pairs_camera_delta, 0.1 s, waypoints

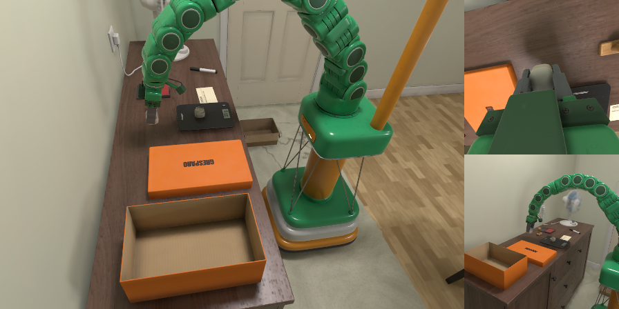R -281 -134 1031, -25 72 65, -17 -69 70, 39. Camera 734, 4 -72 -69

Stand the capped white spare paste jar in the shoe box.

position x=+4 y=+0 z=-12 rotation rx=-0.7 ry=+0.1 rz=-0.1 grip=-39
